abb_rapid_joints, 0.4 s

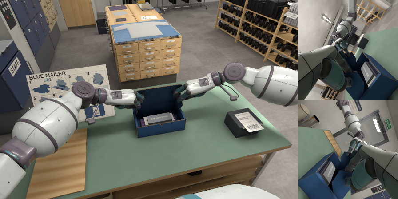R joints 78 46 -64 102 108 -37 -77, 725 -19 978, 44 44 -78, -19 90 40, 1, tips 20 44 152, 29 63 154, 6 69 153. L joints 76 59 -61 96 132 -48 -101, 728 193 978, 43 -45 -78, 22 89 -40, 1, tips 20 -43 153, 29 -62 154, 6 -67 153. Torso joints 482. Base. Camera 89 253 1535, 76 -14 -64, -21 -98 -3
T_ROB_R: MoveAbsJ [77.6,46.2,-63.7,102.3,108.5,-36.9,-77.2], vmax, fine, tool0;
T_ROB_R: g_MoveTo 1.5;
T_ROB_R: Set_thumb [19.8,44.2,152.2];
T_ROB_R: Set_index [29.3,63.2,154.3];
T_ROB_R: Set_middle [6.4,69.0,153.1];
T_ROB_L: MoveAbsJ [76.0,59.0,-60.9,96.2,131.8,-48.1,-101.3], vmax, fine, tool0;
T_ROB_L: g_MoveTo 1.0;
T_ROB_L: Set_thumb [20.0,-43.2,152.5];
T_ROB_L: Set_index [29.4,-62.4,154.2];
T_ROB_L: Set_middle [6.1,-66.7,152.9];
Set_torso [481.7];
Set_base [0.0,0.0,0.0];

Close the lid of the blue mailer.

T_ROB_R: MoveAbsJ [65.5,46.0,-55.9,103.2,116.4,-34.2,-102.7], vmax, fine, tool0;
T_ROB_R: g_MoveTo 0.0;
T_ROB_R: Set_thumb [26.1,54.3,149.1];
T_ROB_R: Set_index [28.9,51.0,149.1];
T_ROB_R: Set_middle [6.4,70.0,153.1];
T_ROB_L: MoveAbsJ [64.3,58.6,-53.2,95.7,140.3,-48.4,-124.6], vmax, fine, tool0;
T_ROB_L: g_MoveTo 0.0;
T_ROB_L: Set_thumb [23.2,-52.2,150.5];
T_ROB_L: Set_index [28.7,-50.6,149.3];
T_ROB_L: Set_middle [5.8,-67.1,152.3];
